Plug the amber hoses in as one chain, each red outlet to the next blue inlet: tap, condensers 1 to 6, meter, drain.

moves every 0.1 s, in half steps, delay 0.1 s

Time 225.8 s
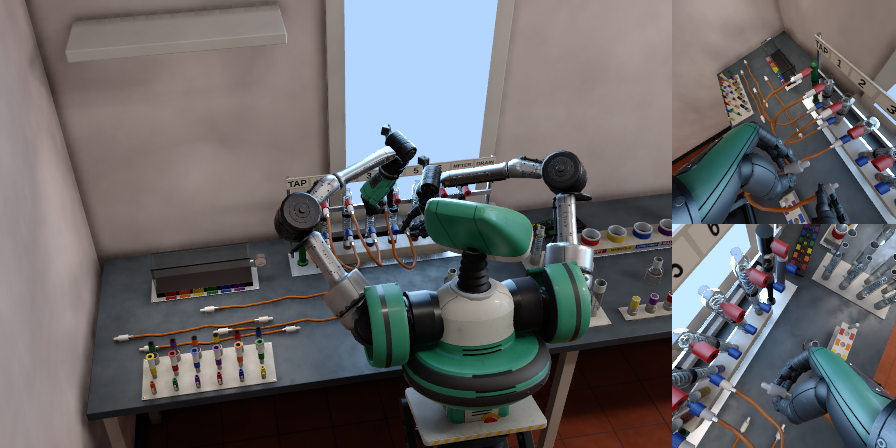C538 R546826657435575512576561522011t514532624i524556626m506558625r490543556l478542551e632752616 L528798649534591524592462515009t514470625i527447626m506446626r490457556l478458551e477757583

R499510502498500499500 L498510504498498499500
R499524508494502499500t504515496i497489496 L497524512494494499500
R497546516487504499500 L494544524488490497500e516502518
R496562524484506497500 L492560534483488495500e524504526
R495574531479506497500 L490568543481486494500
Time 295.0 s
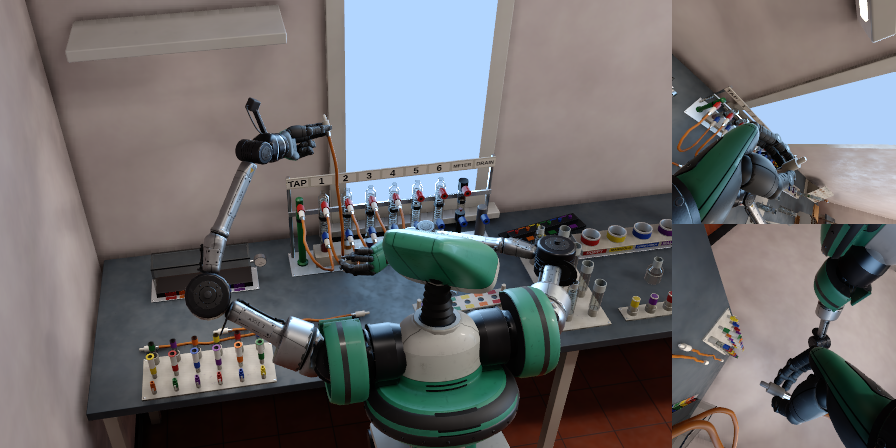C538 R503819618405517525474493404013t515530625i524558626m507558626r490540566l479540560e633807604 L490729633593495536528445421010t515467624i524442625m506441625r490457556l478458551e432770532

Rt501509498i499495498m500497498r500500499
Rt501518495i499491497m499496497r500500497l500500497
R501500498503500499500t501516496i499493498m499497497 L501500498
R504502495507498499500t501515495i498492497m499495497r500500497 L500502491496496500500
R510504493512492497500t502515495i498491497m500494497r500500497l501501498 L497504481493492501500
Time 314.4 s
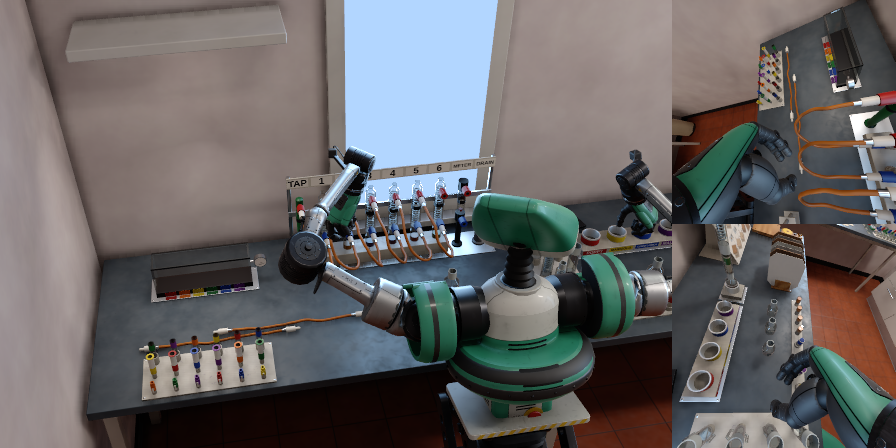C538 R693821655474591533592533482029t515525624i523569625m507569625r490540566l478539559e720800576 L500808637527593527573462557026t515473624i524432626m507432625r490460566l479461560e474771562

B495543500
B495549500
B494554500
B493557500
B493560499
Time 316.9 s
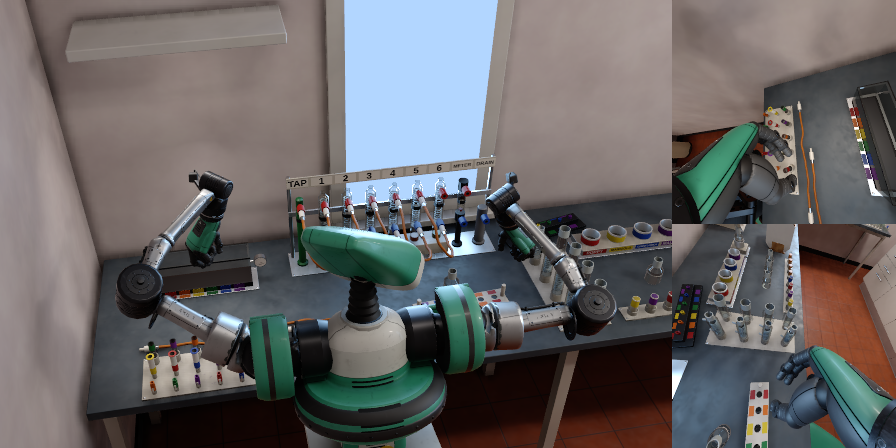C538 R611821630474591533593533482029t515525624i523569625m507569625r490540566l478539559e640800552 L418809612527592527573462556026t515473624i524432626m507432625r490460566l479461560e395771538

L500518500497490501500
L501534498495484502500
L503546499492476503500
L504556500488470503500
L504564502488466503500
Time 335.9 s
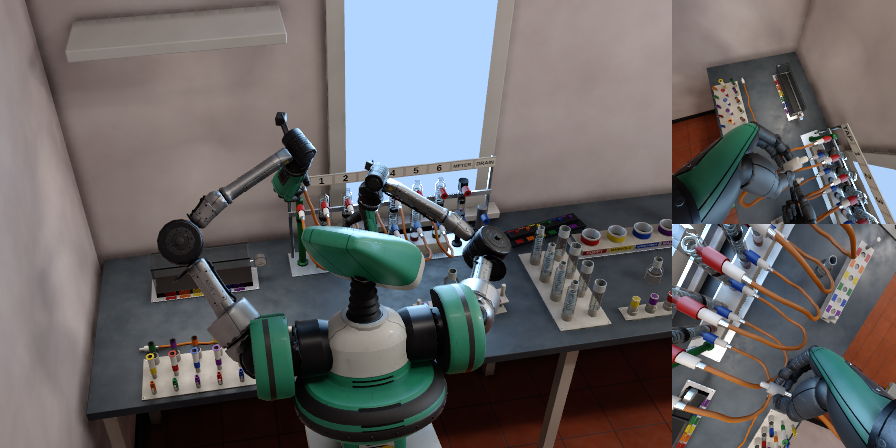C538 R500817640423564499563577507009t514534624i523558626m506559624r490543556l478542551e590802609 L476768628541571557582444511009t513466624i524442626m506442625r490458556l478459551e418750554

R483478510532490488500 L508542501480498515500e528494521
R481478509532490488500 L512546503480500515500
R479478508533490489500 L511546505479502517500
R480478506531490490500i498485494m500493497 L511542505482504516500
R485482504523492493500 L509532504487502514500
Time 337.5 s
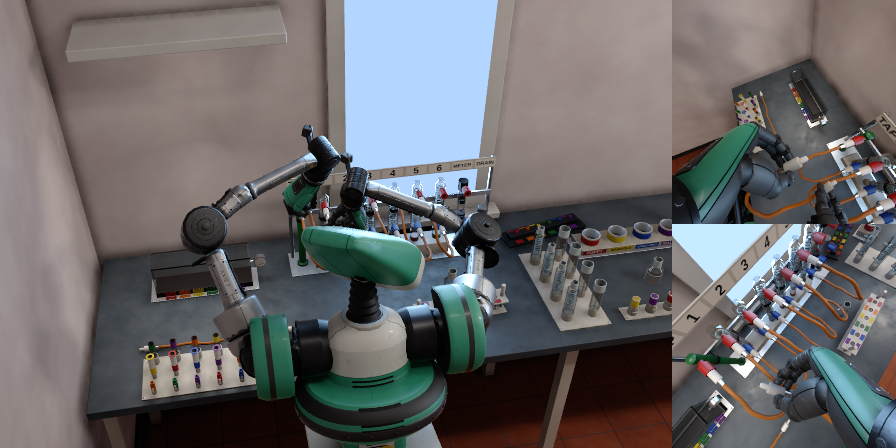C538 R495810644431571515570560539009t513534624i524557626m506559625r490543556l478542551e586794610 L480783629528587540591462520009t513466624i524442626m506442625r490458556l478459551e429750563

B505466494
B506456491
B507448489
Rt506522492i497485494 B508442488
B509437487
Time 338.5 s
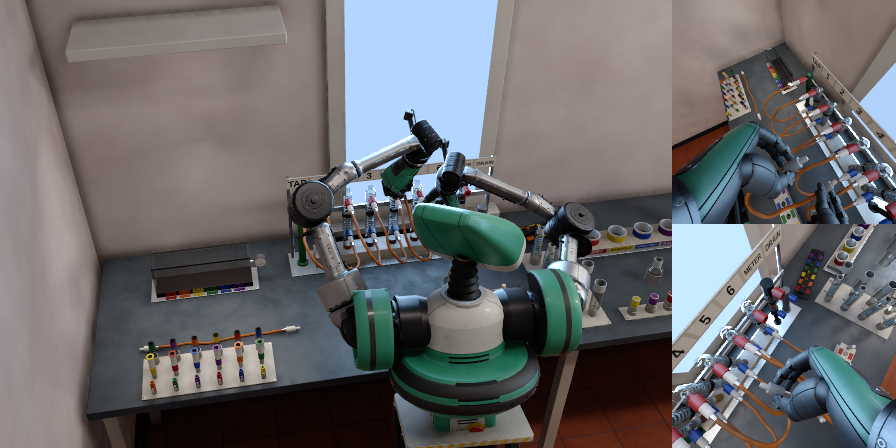C538 R565810663432571520573560534009t514534624i525557626m506559625r490543556l478542551e652794621 L549783649530588537592463512009t513466624i524442626m506442625r490458556l478459551e491750588

R497498497 B508442489
B508450490
Ri496484493 B506459491
L494500499500500500500 B505468493
Rt503523492i496488496m500491496 B503478495
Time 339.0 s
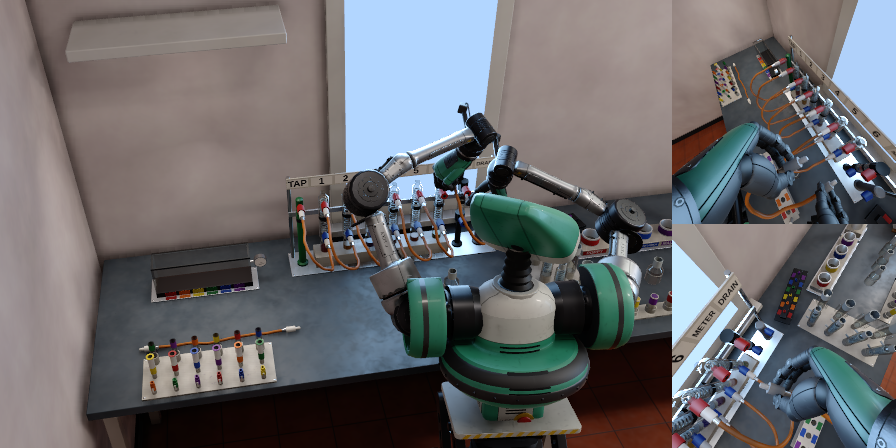C538 R594810669433571522574560531009t514534625i526557626m506559625r490543556l478542551e679794624 L578783656531588536593463509009t513466624i524442626m506442625r490458556l478459551e518750596

B502489498
hold
hold
hold
hold
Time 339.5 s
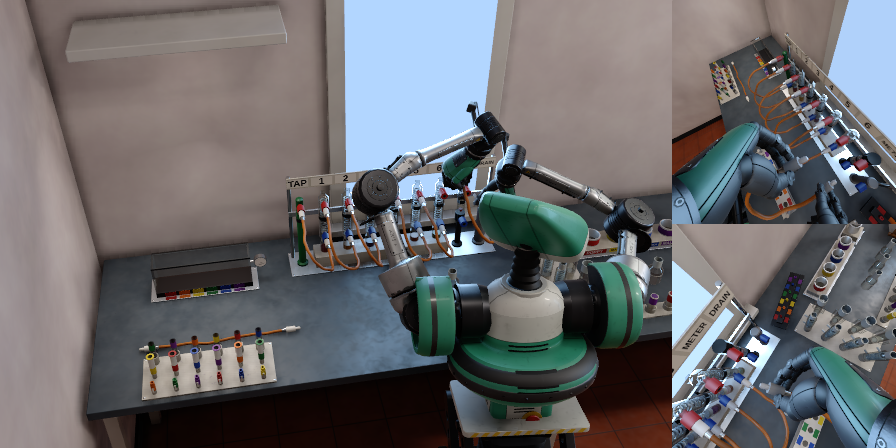C538 R596810669433571522574560531009t513535625i524558626m507559625r490543556l478542551e682794625 L579783656532588536592463509009t513466624i524442626m506442625r490458556l478459551e520750597

L504500500
hold
hold
hold
R500512500496502500500e503494499 L498510504496500498500
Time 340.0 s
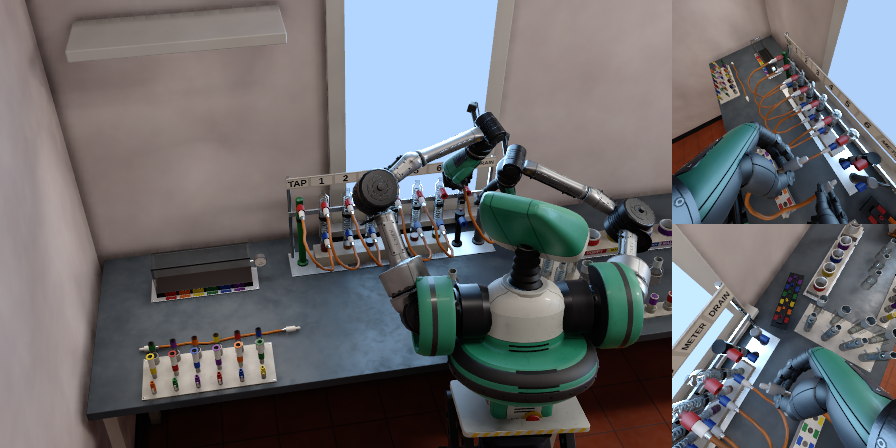C538 R596810669433571523574560531009t513535625i524558626m507559625r490543556l478542551e682794625 L580783656532588536593463509009t513466624i524442626m506442625r490458556l478459551e521750597

R501526503492504499500e501488498 L499526508492498499500
R499550506484506497500e497502501 L498550519486496498500
R497570507477508498500 L496570529482494496500e509514519
R498594510469512497500 L494590534476494494500e513522525
R498600514467512496500 L492596538475494493500e513534534
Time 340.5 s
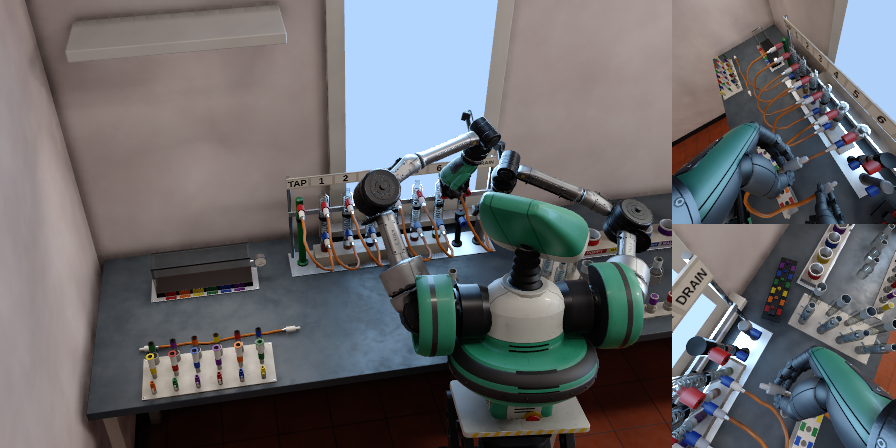C538 R596825670435575514576563515009t513535625i524558626m507559625r490543556l478542551e680797626 L579797661533591525591462517009t513466624i524442626m506442625r490458556l478459551e522754602

R496598518469510495500 L492596542475494493500
R494584524474508495500 L491582546476494494500
R494566528480506496500 L491564546482496496500
R496548529487504499500 L492546542488498497500
R496526524494502499500 L495528531494500499500
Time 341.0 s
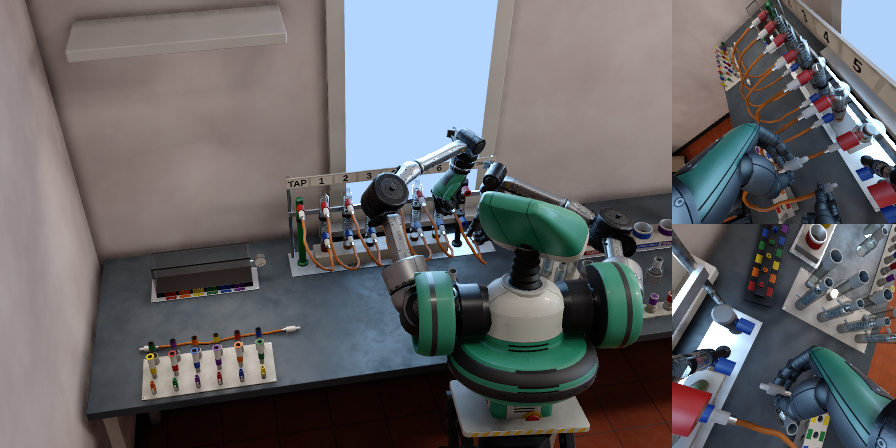C538 R595846677438579502579562496009t513535625i524558626m507559625r490543556l478542551e672805628 L577818673537593508588463528009t513466624i524442626m506442625r490458556l478459551e528766612

R497514516496502498500 L496514520
R499504508498500499500 L498506510500500500500
hold
hold
hold
hold
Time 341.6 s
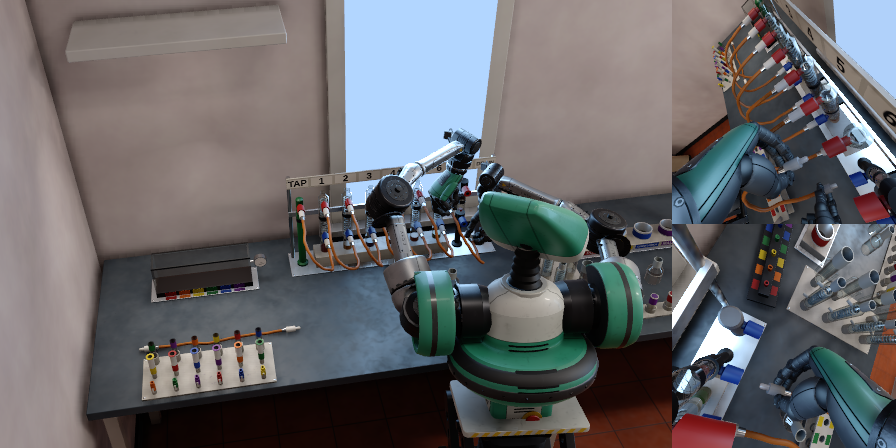C538 R595848679439579500579561495009t513535625i524558626m507559625r490543556l478542551e669805628 L577820676537593507588463529009t513466624i524442626m506442625r490458556l478459551e530768614

hold
L501496498
hold
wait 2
R498498505 L499500506
R497498512500502500500 L499500513
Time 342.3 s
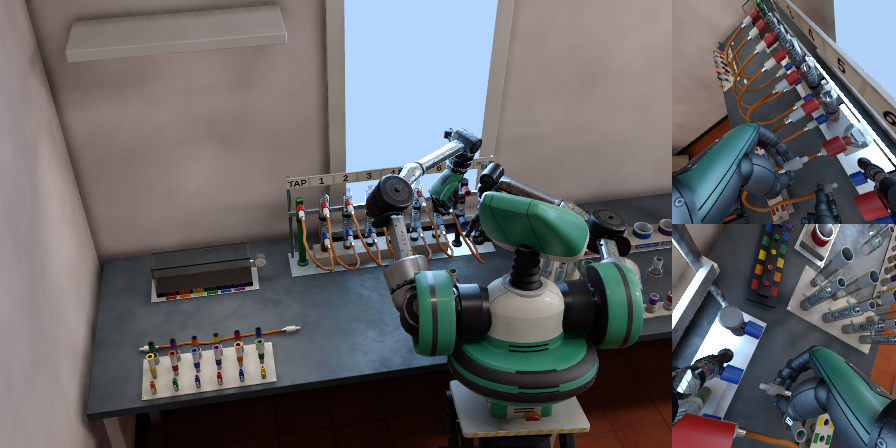C538 R594848680439579500579561495009t513535625i524558626m507559625r490543556l478542551e669805628 L577819676537593507588463529009t513466624i524442626m506442625r490458556l478459551e530768614

R497498523 L497500521
R497498527497504501500 L496500524502500501500
R497498527 L496502524
R497498521 L496502520
R498498514 L498500514
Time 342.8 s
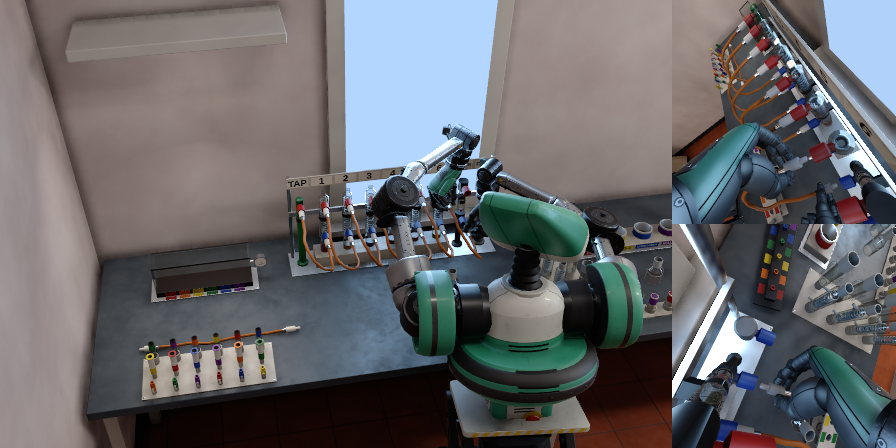C538 R594848686438579500579561492009t513535625i524558626m507559625r490543556l478542551e663804629 L576820682537593508588463529009t513466624i524442626m506442625r490458556l478459551e534770615

R498498510t505523491i498487495m499490495 L500498511
R499498508 L499498508
R498498505
L499500502
hold
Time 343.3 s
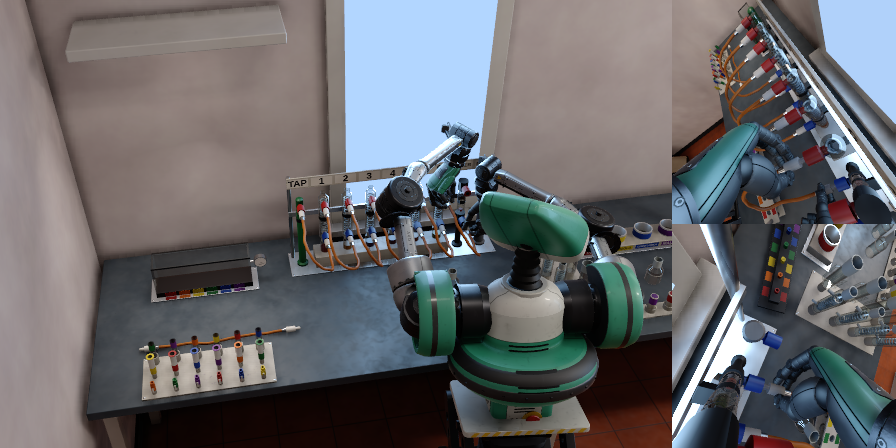C538 R593848688439579500579561492009t513535624i525558626m507560625r490543556l478542551e661804629 L575820684536593508588463528009t513466624i524442626m506442625r490458556l478459551e536770616

R499498502
hold
R499498502501500498500t506528488i496484493m499487494 L499500502t505473489i497514494m500513493
R498496505502500495500t509542476i494477488m498480488 L499500506500500504500t507458477i496522489m499520488r500500501l501500501
R495496511505502489500t510549467i493472485m498475485 L500498509500500511500t509451468i495527486m498525485r500499500
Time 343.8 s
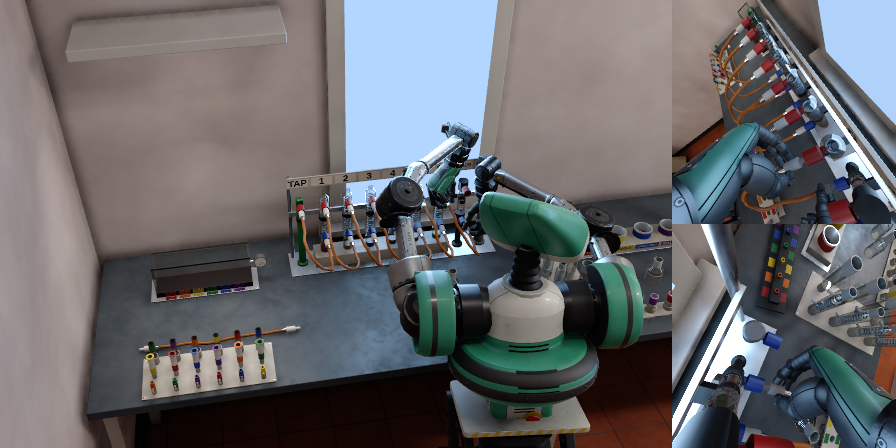C538 R593848688440580501580560493008t513536624i525557626m507559625r490543556l478542551e660803629 L575820684535593508589464528008t513466624i522442625m507443625r490458556l478459551e537771616

R494496515504502486500t511549467i493472485 L500498511499500513500t510451468
R491496516503500488500m498475485 L499500513l500500499
R495496517501500503500t511549467i494471485 L497500516502500495500t511451468i496528485m498526484
R496498518498500519500 L495500517506500481500
R497500521496500529500 L495502517505500474500
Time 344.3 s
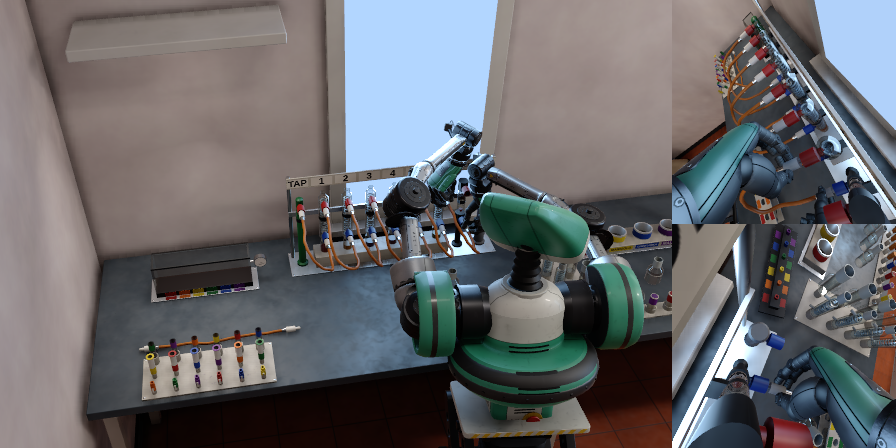C538 R593847690442581501581558492007t512538623i524558626m506560625r490543556l478542551e657802629 L575819685536593508589463528007t513464623i523442626m506442625r490457556l478459551e538772617

R495498522495500531500 L495502517507500470500
R493498521497500531500 L496502518507500470500
R493496521499500528500 L496502518507500475500
R491496516501500507500 L499500517502500495500
R489494515506500485500 L501498518499500517500
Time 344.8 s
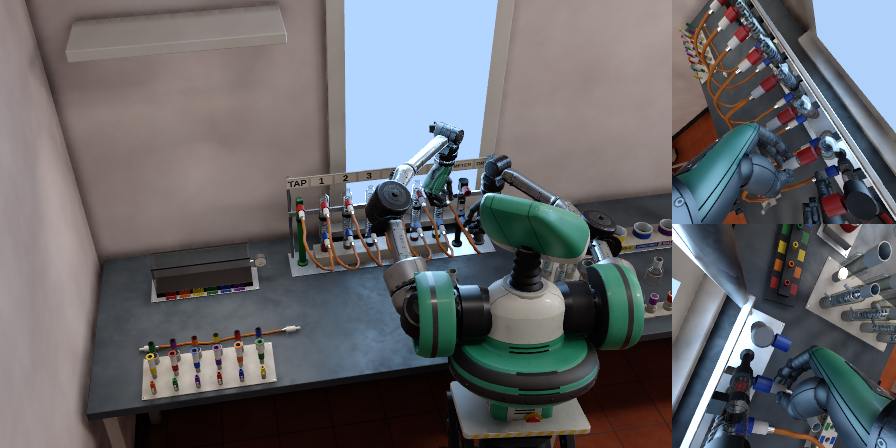C538 R593847691428569498569572490007t512539623i525560627m506562626r490543556l478542551e662806629 L575819686552585510580447527007t513463623i523441626m506442625r490457556l478459551e529773616

R489492515509500474500 L501498518497500527500
R492494514509500474500 L498500519499500528500
R492494514507500479500 L498500519498500523500
R491494516506500485500 L500500520499500517500
R494496515506500492500
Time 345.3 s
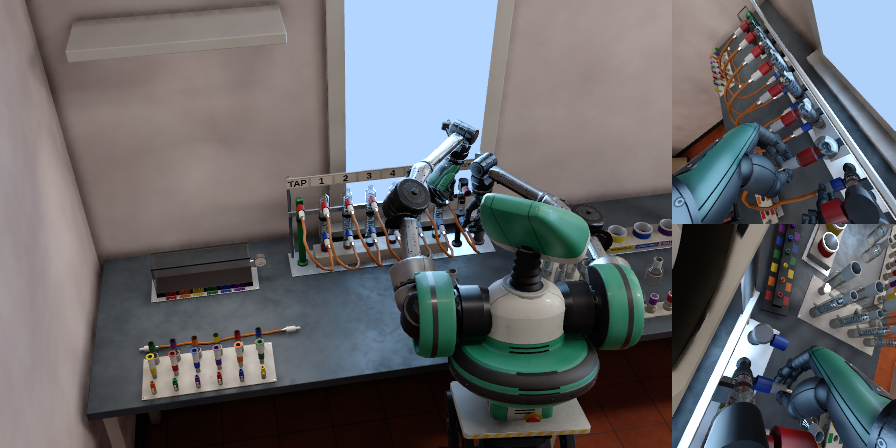C538 R592847691443582501582557492006t512540623i525560627m506563626r490543556l478542551e653801629 L576819686534594506590466528007t512463623i523440626m506441626r490457556l478459551e542773618

R494496515 L496502518503498503500
Rm498470483
hold
hold
R496498514501500507500 L495504515503500493500
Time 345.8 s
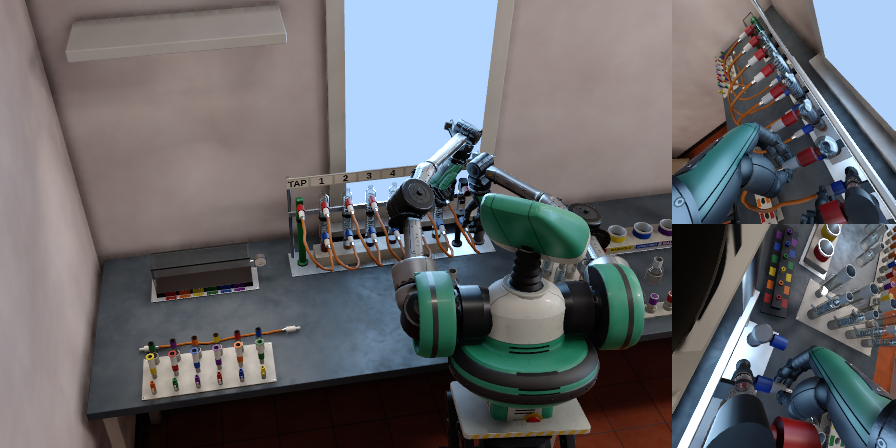C538 R592847691445583502583555492006t512541623i525561627m506563627r490543556l478542551e653801629 L576819686532594507590467529007t512463623i523441626m506441626r490457556l478459551e543773618

R498500510499500513500 L492506514505500485500
R499500508498498514500 L490506513507500475500e450490489
R499500506498498514500 L492506514508500473500e449492486
R498500505 L494502513505500493500e486496496
L500500515499500517500
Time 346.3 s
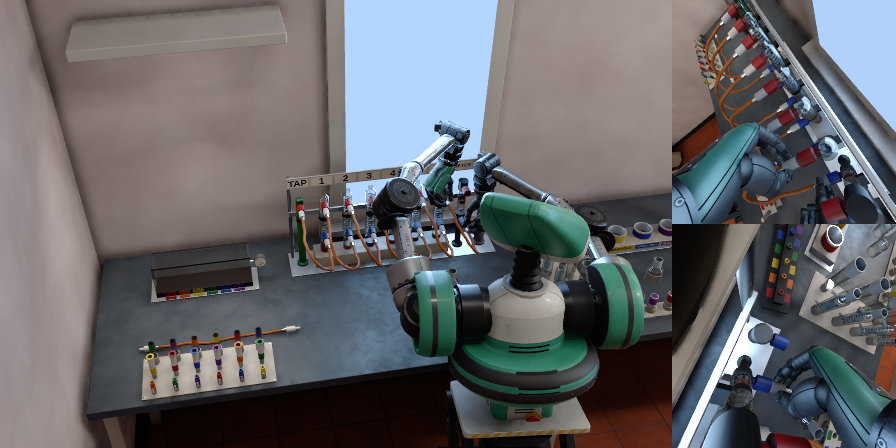C538 R592847691437578501577563491006t512540623i525561627m507563627r490543556l478542551e658803629 L575820686545589509584454527007t511463623i523441626m506441626r490457556l478459551e534771616

L504496515495500531500
R498498505501500503500 L504496515497498531500i494530485m498528483
L502498514499500522500
hold
hold
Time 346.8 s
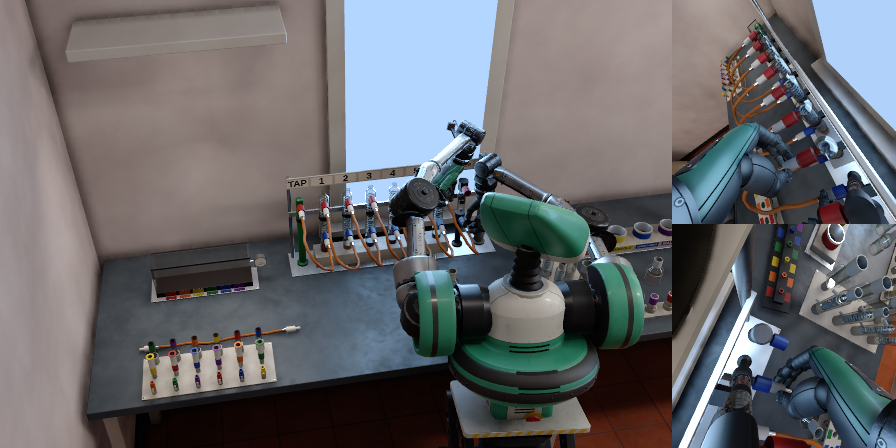C538 R592847691437578501577563491006t513540623i525560627m507563627r490543556l478542551e658803629 L575819686527596506592473529007t512463623i525441626m507441626r490457556l478459551e545772618

L495502507504500491500t511454471i493529486
L496502498505500485500t509459477i494526488m498525486r500500499
L497502492505500483500t507465483i495522491m498521489
L498502490504500486500t506468485i495520491m498519490
R498498505 L500502491502502490500t505469487i496518493m499518492
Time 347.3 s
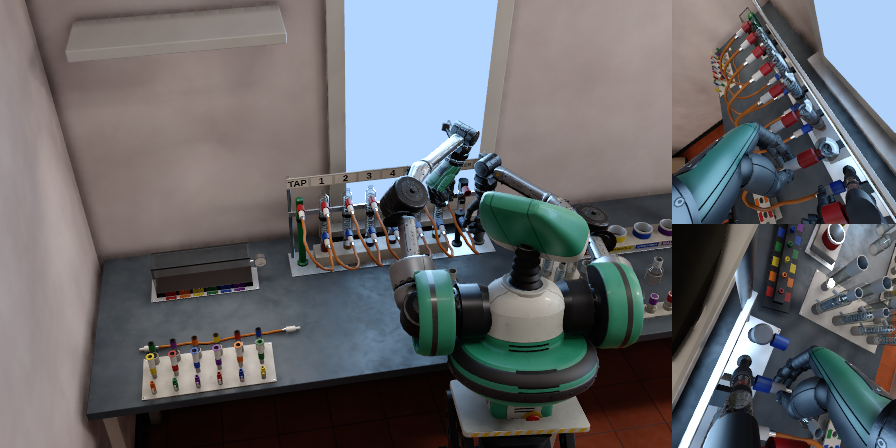C538 R592847691437578500577563491006t512540623i525560627m507563627r490543556l478542551e658803629 L575820686537593509588462528008t514465624i524442626m508442626r490457556l478459550e537770616

L501500492500502496500t505471488m497516492
Lt503471489i497516494m495515493
Lt503472489m496514493
Lt503472489
L502502496497500501500t504463483i496521491m498519490r500500501l500500501
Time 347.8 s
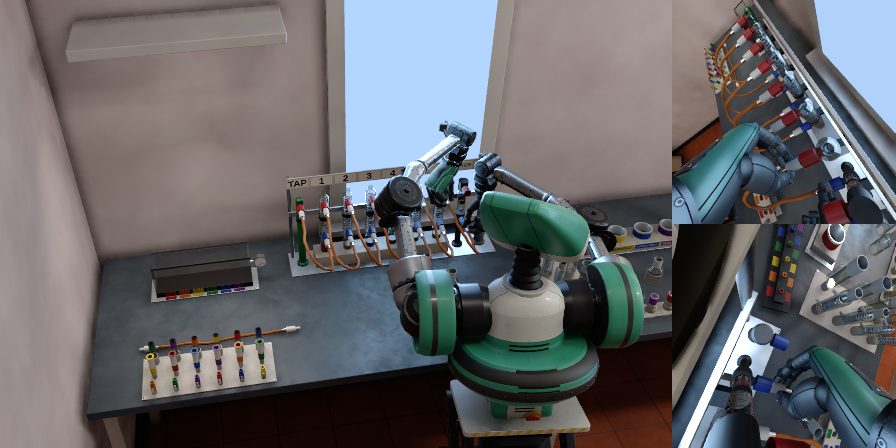C538 R592847691437577500577563491006t512540623i525560627m507563627r490543556l478542551e658803629 L575819685538592510588460527008t515466625i523442626m508443626r490457556l478459550e535770616

L503500499497500507500t508450468i494529485m497526483
L503500503496500514500t509447465i494530484m497527482
L504500506495500515500m499527482
L503500508r500500499
L498502510501500492500i493530484m497528482
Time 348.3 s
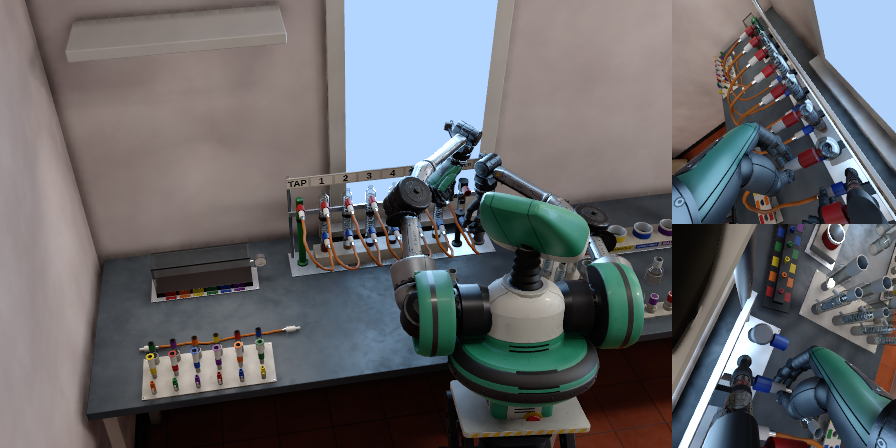C538 R592847691437577501577563491006t512540623i525560627m507563627r490543556l478542551e658803629 L575819686530595507591469529007t514465625i524443626m506443626r490457556l478459551e542771617

L495502511505500478500
L494502513506500472500
L496502514507500470500
L498502514507500470500
L501502513505500478500
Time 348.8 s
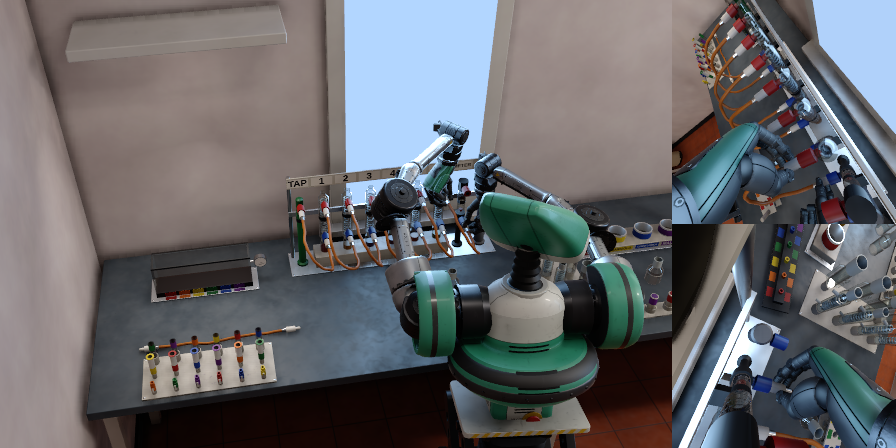C538 R592847691437578501577563491006t513540623i525561627m507563627r490543556l478542551e658803629 L575819687550586511581449527007t514464624i524442627m507443627r490457556l478459551e530772616

L505500513502500501500
L507498514499500522500
L505498513498500530500
L503500512497500527500
L502502514497500523500
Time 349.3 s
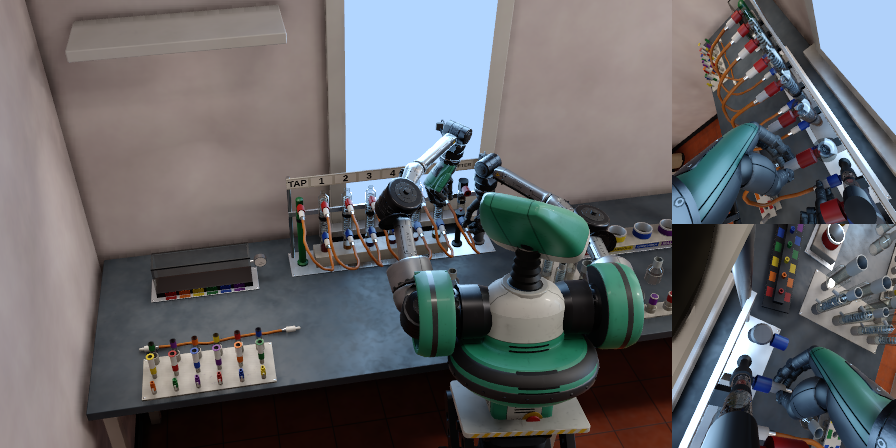C538 R592847691437577501577563491006t513540623i525560627m507563627r490543556l478542551e658803629 L575819687538592508588461528007t513464624i524442627m507443627r490457556l478459551e538772617

L503502512500500515500
L503502512
L501502513501500503500
hold
hold
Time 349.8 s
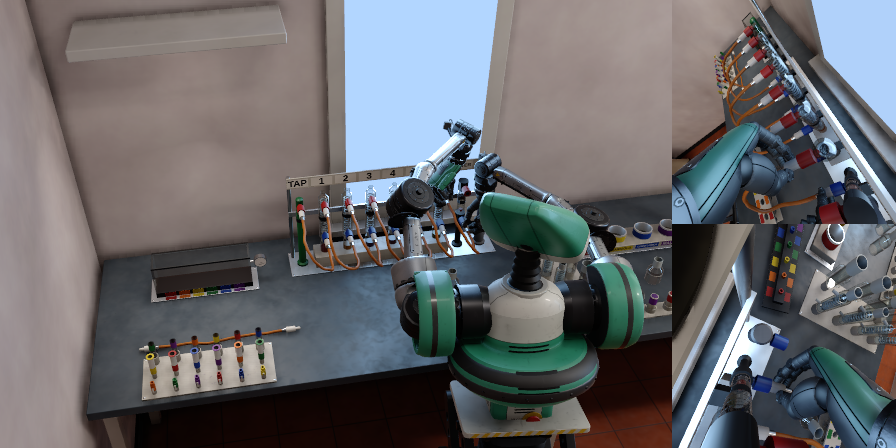C538 R592847691437578501577563491006t513540623i525560627m507563627r490543556l478542551e658803629 L575819687532595507590468529007t513464624i524442627m507442627r490457556l478459551e543772618

hold
R497498503t509543471i493469485m498472484 L500502504503500499500t510450468i493530484l500500499
R497498501t508538478i494473488m498476487r500501499 L501500498t508456475i494527487m498525485
R498498499500500500500t507533483i494475490m498478489 L500500496501500498500t507462481i495523490m498522488
R499498497t507529486i496477491m499479490 L501500492499500497500t506465484i495521491m498520489
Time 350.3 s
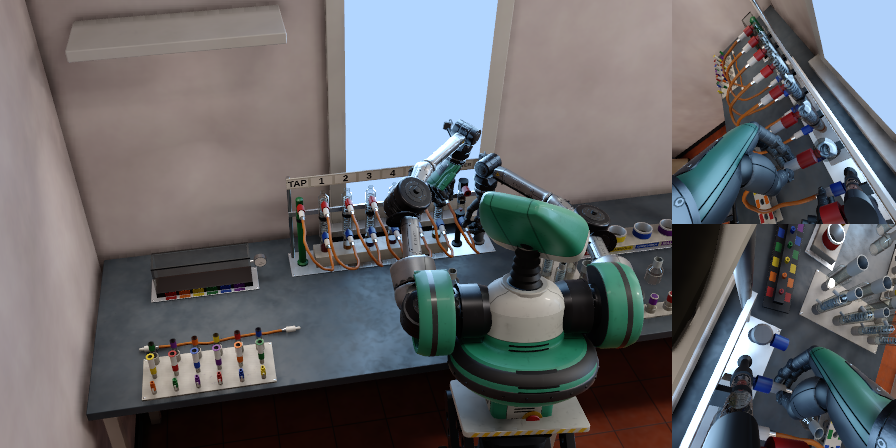C538 R592847691437578501577563491007t511539623i526559627m503562627r490543556l478542551e659803629 L575819687533594507590467529007t513465624i524442627m506443627r490457556l478459550e540771617

R498498495t507528488i495479492m502481491 Lt505467486i496520492m499519490
Rt508527488i493483493m505483492 L501498492t505469487i500519492m498517491
Rt507526489m503484492 Lt504470488i502518493
Rt506525490i493483494m501484493 Lt503471488m502515492
Rt506524490i494484494m500485493 L502500496t503471488i496515494m504514493
